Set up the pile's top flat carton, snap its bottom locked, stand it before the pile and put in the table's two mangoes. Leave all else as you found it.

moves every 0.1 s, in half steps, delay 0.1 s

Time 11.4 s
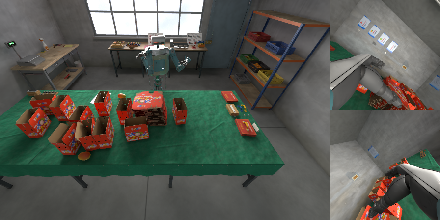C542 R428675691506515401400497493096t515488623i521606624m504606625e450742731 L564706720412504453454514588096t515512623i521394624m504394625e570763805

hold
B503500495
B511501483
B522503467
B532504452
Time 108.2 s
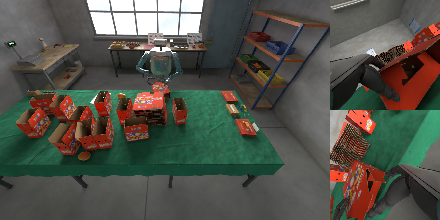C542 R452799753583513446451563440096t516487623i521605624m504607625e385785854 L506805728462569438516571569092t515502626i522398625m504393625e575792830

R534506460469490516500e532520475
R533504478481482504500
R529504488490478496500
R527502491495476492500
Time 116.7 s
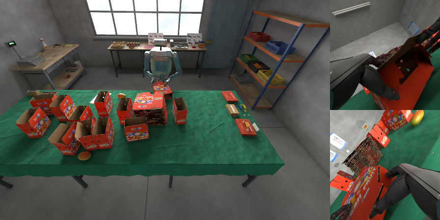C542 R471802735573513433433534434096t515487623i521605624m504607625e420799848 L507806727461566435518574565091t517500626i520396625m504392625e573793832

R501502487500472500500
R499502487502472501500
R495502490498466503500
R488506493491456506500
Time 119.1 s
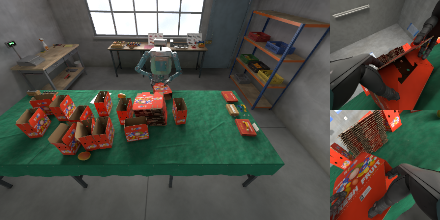C542 R472805731583541462446539425096t516487623i521606624m504606625e390774814 L507807727461565435520575563092t516500626i520396625m504392625e573793832

R502512489492518540500i501503499
R497512489490520531500t499501500i501503499
R480510487491522522500
R466506483489522517500
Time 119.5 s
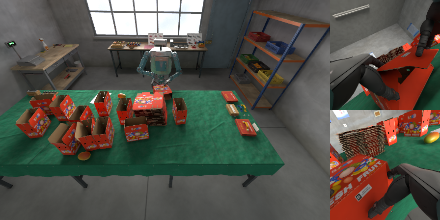C542 R471808729562560450429516431096t516487623i521606624m504606625e399777810 L507807727461565435520575563092t516500626i520395624m504392625e573793832

R461498476480508521500i501503499
R466490472470490529500
R476482473459478538500t500502501i500498501e475484498
R486480477455472542500e475484498
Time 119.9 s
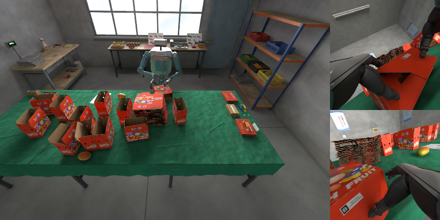C542 R464807724550560438425494434096t515487623i522608623m504606625e399777810 L507807727461565435520575563092t516500626i520395624m504392625e573793832

R498482485458474537500e483490501
R502486489464476527500
R505488492469478523500
R507490493470478521500
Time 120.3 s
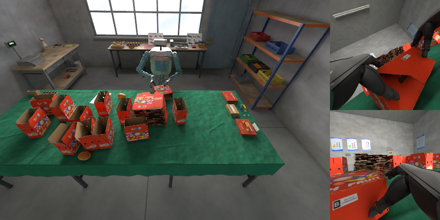C542 R462803720547553429444455430096t515488623i521606624m504606625e395775810 L507807727461565435520575563092t516500626i520395624m504392625e573793832

R523490493469472523500
R539494494472466522500
R551498494477464521500e509486478
R555500495486464519500
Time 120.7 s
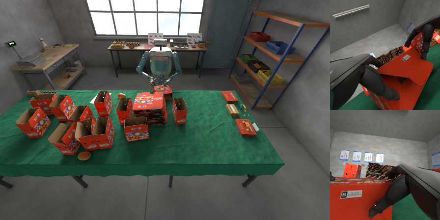C542 R467801719553546429468433433096t515488623i521606624m504606625e394774810 L507807727461565435520575563092t516500626i520395624m504392625e573793832

R564500493493466519500
R571500492500468519500
R571500492503472518500
R565500494502478515500t501500500
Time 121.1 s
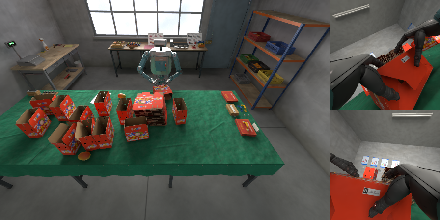C542 R481801718563550440495426433096t515488623i521606624m504606625e398770803 L507807727461565435520575563092t516500626i520395624m504392625e573793832

R553500495497486508500e531490477
R537498497492490502500
R520498498
hold
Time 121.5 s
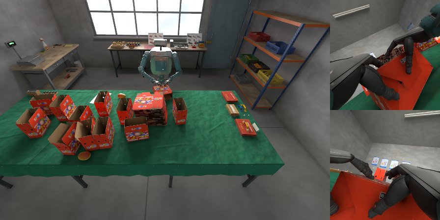C542 R492801718566554447509425435096t515486622i521606624m504606625e405768798 L507807727461565435520575563092t516500626i520395624m504392625e573793832

hold
Rt501503501
Rt501504501
R504498498497500498500
R508498495490500496500t501505501
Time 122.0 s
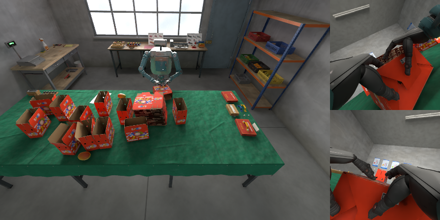C542 R493801718566553447510424436096t515486622i521606624m504606625e405768798 L507807727461565435519575563092t516500626i520395624m504392625e573793832

R511498493489500495500
R513498491490500496500
R513496491490500496500t502505501
R513494491490500496500
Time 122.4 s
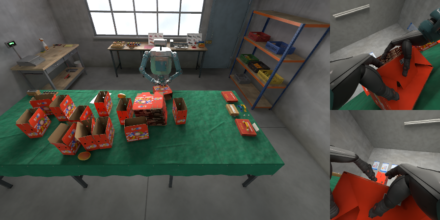C542 R495800716568548445509420441096t514487622i521606624m504606625e408769798 L508807727462565435519575563092t516500626i520395624m504392625e573793832

R513494491t502505501
R508494491t503505501
R506494490499502497500t502503500
R504496490
